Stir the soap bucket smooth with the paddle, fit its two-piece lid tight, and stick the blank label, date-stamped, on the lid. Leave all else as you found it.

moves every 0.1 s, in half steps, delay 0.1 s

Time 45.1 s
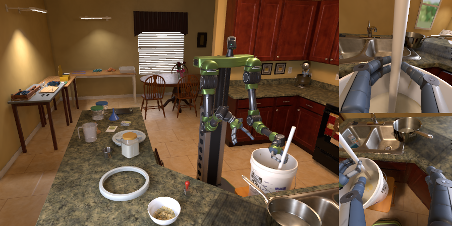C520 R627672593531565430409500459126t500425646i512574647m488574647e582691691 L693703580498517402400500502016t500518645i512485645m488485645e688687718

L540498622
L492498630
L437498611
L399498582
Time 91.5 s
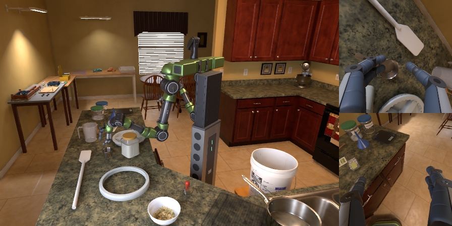C520 R485672821442564550565500576126t500425646i512574647m488574647e567691752 L379695635456590496433471568044t500532646i512471646m488471646e486690651

L554462660487566525500
R502498502 L554462660485566528500
L554462660485566528500
L554462660485564528500
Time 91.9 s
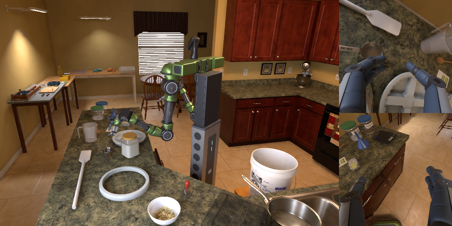C520 R485672821442564550565500576126t500425646i512574647m488574647e567691752 L387689661444583506465470589044t500532646i512471646m488471646e497691656

R502500502 L553462658485564526500
L553462658485564526500
L552462659487566525500
R502498500 L552464661487566525500
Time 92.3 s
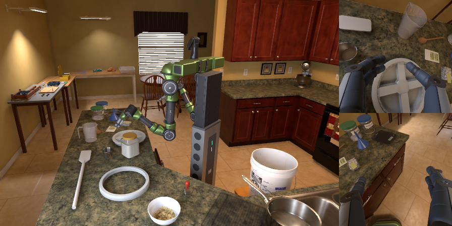C520 R485672821442564549564500576126t500425646i512574647m488574647e567691752 L397682689437575521506478597044t500532646i512471646m488471646e503692658

R502498500 L552462659487566525500
L552462659485564526500
R502498502 L548464653487562525500
L544466642486558523500
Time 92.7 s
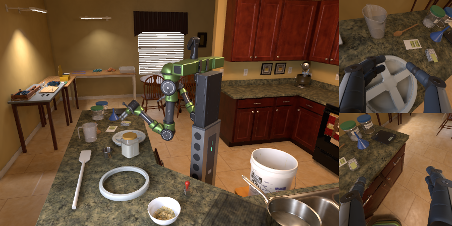C520 R485672821442564550565500576126t500425646i512574647m488574647e567691753 L404677711437569535537488592044t500532646i512471646m488471646e501691658

L540472622490550520500
L531476598491540516500
R502498500 L522484567494528511500
L514490536
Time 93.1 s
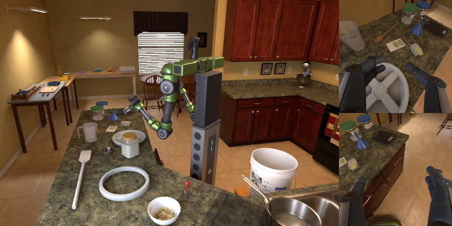C520 R485672822442564549564500576126t500425646i512574647m488574647e567691753 L409673731440565547561499579044t500532646i512471646m488471646e494691662

hold
hold
hold
hold
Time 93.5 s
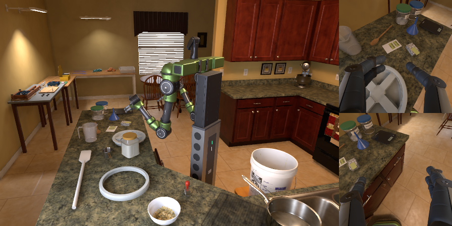C520 R485672822442564549564500576126t500425646i512574647m488574647e567691753 L411672734441564549564500576044t500532646i512471646m488471646e492691663

hold
hold
L499500496
hold
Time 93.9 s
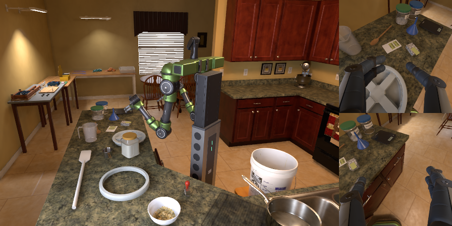C520 R485672822442564549564500576126t500425646i512574647m488574647e567691753 L411672734441564549564500576044t500532646i512471646m488471646e492691663

hold
hold
hold
B500499503
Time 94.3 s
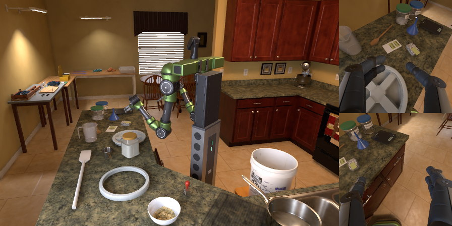C520 R485672822442564549564500576126t500425646i512574647m488574647e567691753 L410672734441564549564500576044t500532646i512471646m488471646e492691663

B500497512
B501493525
B502489538
B502485549
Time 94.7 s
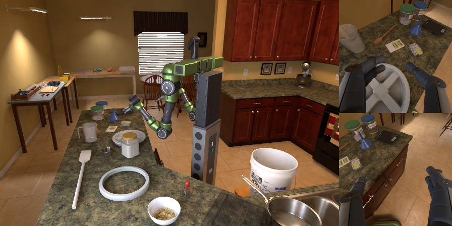C520 R479672820439564547561500580126t500425646i512574647m488574647e565691754 L409672728439564546561500580044t500532646i512471646m488471646e493691662

B502483559
B503481568
B504479574
B504478577
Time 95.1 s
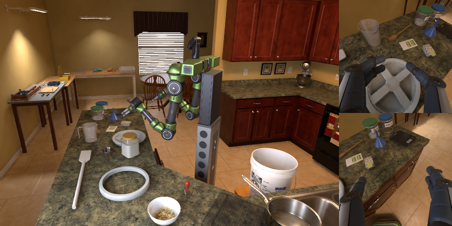C520 R461672811432564535545500589126t500425646i512574647m488574647e557691761 L408672708432564535545500589044t500532646i512471646m488471646e502691659

B504478578
B504479577
B503480574
B503481568
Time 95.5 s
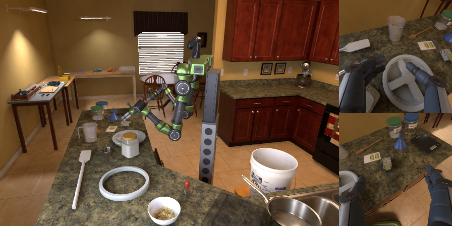C520 R437672793425565517522500598126t500425646i512574647m488574647e542691770 L412672680425564516522500598044t500532646i512471646m488471646e517691655

B502483560
B502486550
B501490538
B501493525
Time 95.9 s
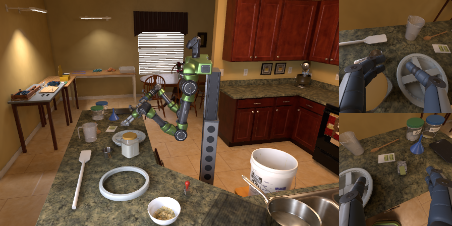C520 R426672780424564506508500600126t500425646i512574647m488574647e534691772 L417672665424564506508500600044t500532646i512471646m488471646e524691655

B500496512
B499499509
B495501519
B491500536
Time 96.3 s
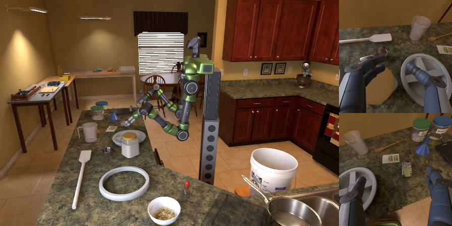C520 R424672776424565503503500600126t500425646i512574647m488574647e531691772 L420672660424564502503500600044t500532646i512471646m488471646e527691655

B486500552
B484500563
B482500569
B482499570
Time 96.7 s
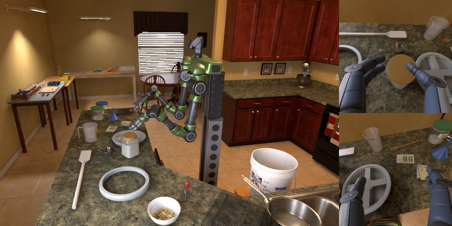C520 R422672753424564491487500599126t500425646i512574647m488574647e528691767 L436672638424564490487500599044t500532646i512471646m488471646e540691651

B483499567
B485500559
B488500547
B492500533
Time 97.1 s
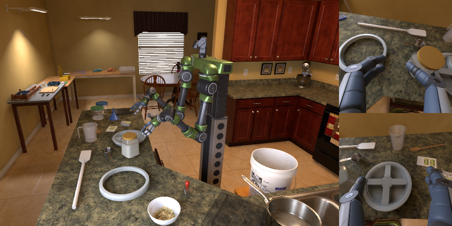C520 R423672726427564477469500595126t500425646i512574647m488574647e525691760 L459672616427564476469500595044t500532646i512471646m488471646e559691648

R500500502498500500500 B496500516
hold
hold
hold
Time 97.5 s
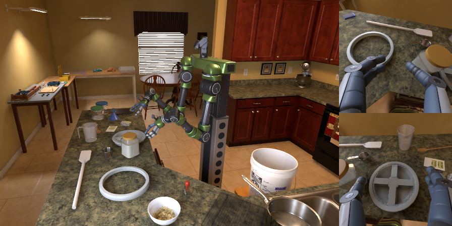C520 R424672720428564473465500594126t500425646i512574647m488574647e525691758 L464672612428564473465500594044t500532646i512471646m488471646e566691648

hold
hold
L504506491506488501500t500498500i500501501m500501501
L504516479513476501500t500495499i500502500m500503500
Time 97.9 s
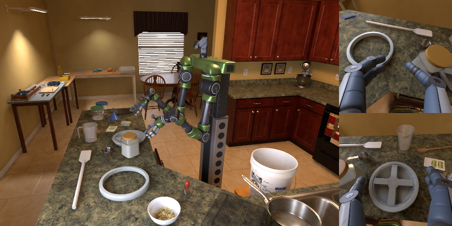C520 R424672720428564473465500594126t500425646i512574647m488574647e525691758 L464672612428564473465500594044t500531646i512471646m488471646e566691648

L503532456523458501500t500498499i500501500m500501500
L505544438529444504500t500499500
L507558417536432505500
L509568404540424506500
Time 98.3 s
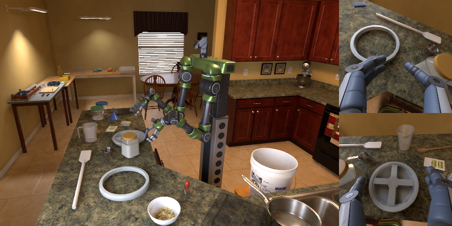C520 R424672720428564473465500594126t500425646i512574647m488574647e525691758 L465677605435568466445489583040t500529645i512472646m488472646e568691650

L510576392544418505500
L510580383544416505500
L509584378544416505500
L509586376542416506500
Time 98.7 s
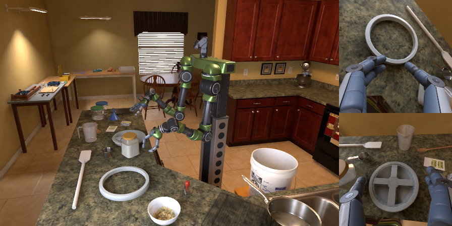C520 R424672720428564473465500594126t500425646i512574647m488574647e525691758 L466690587451576458416471546040t500529646i512472646m488472646e570691650

L510582380540422504500
L508576390536428505500
L508560411529442504500
L507544433521456502500
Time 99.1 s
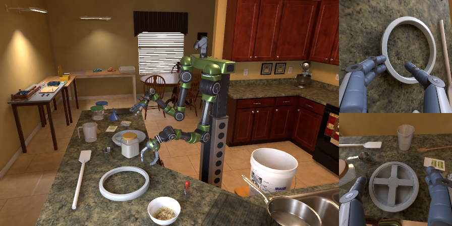C520 R424672720428564473465500594126t500425646i512574647m488574647e525691758 L467703568467585458407464501040t500529646i512472646m488472646e565690646

L506528458513472501500
hold
hold
L502498498500498500500
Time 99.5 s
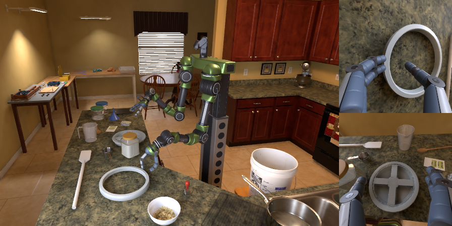C520 R424672720428564473465500594126t500425646i512574647m488574647e525691758 L468708562473588460408464484040t500529646i512472646m488472646e562689642

hold
hold
hold
L504520501
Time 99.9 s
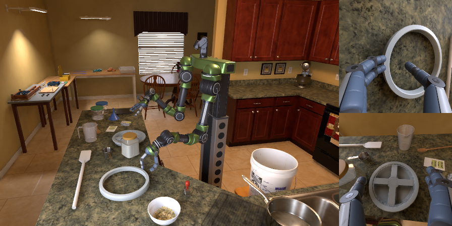C520 R424672720428564473465500594126t500425646i512574647m488574647e525691758 L468708561473588460408464483040t500529646i512472646m488472646e561689642

L507544503
L509570502
L509580502
L507576503
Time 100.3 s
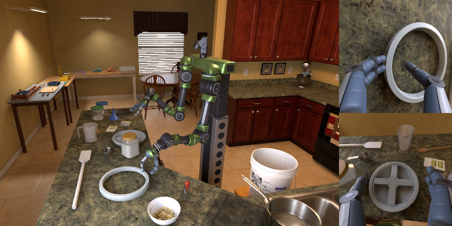C520 R424672720428564473465500594126t500425646i512574647m488574647e525691758 L469715561473588460408464483040t500529646i512472646m488472646e563690643

L505564503
L502550502
L502540502
L502528502
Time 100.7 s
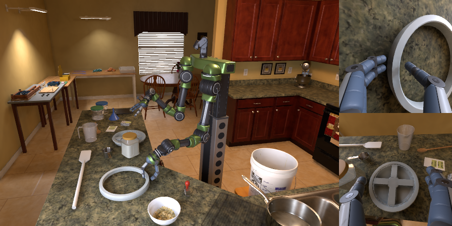C520 R424672720428564473465500594126t500425646i512574647m488574647e525691758 L469725561473588460408464483040t500529646i512472646m488472646e564690644

hold
hold
hold
Lm500497502
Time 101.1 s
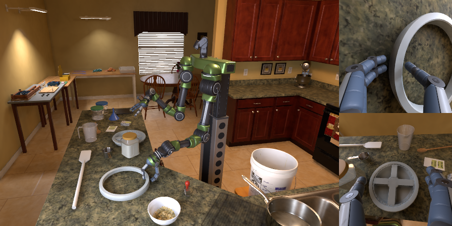C520 R425672721428564473465500594126t500425646i512574647m488574647e525691758 L469728561473588460408464483039t500529646i512472646m488474645e564690645

hold
Lt500495500i500504500m500502502
Lm500503501
Lt500495500i500504500m500503501
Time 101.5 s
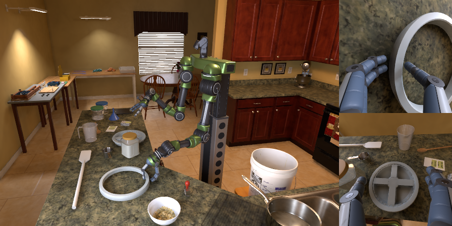C520 R424672721428564473465500594126t500425646i512574647m488574647e525691758 L469728561473588460408464483035t500527646i512473646m488476646e564690645

Lt500495500i500504500m500503501
Lt500495500i500504500m500503501
Lt500495500i500504500m500503501
Lt500501500i500504501m500504501
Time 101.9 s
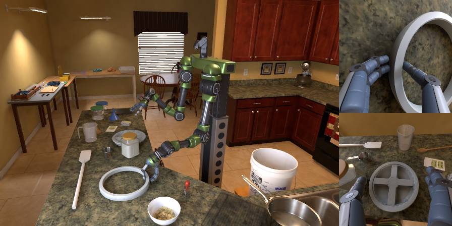C520 R424672720428564473465500594126t500425646i512574647m488574647e525691758 L469728561473588460408464483024t500521646i512478646m488482646e564690645

Li500504500m500499500
Lt500501500i500505500
Li500506500m500498500
Li500505500
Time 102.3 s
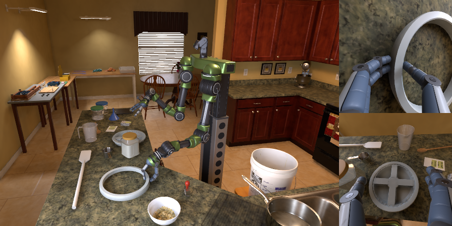C520 R424672720428564473465500594126t500425646i512574647m488574647e525691758 L469728561473588460408464483022t500522646i512483647m488483646e564690645

Li500505500
Lt500493498i500504499m500502500
Lt500482493i500512495m500511497
Lt500472487i500519491m500519493
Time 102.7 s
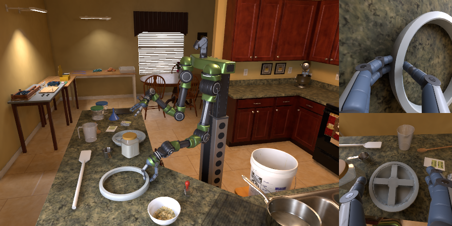C520 R424672720428564473465500594126t500425646i512574647m488574647e525691758 L469728562473588460408464483019t500521646i512486647m488483646e564690645

Li500520490m500518492
Lt500481492i500515493m500513495
hold
L500484502
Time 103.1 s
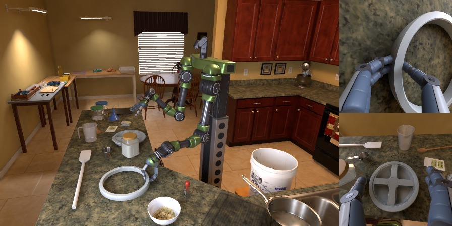C520 R424672720428564473465500594126t500425646i512574647m488574647e525691758 L469728562473588460408464483017t500519645i512486646m488485645e564690645

L500462502
L500434500
L502414500
L510396498498506502500t500478490i500517493m500516494
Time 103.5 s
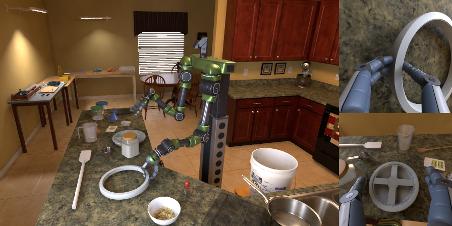C520 R424672720428564473465500594126t500425646i512574647m488574647e525691758 L469723562473588460408465483017t500520645i512486646m488484646e564690644

L521380494495516503500t500475488i500519492m500518493
L540366488489530504500t500473486i500521490m500520491
L561356481481548508500
L581352475475564509500
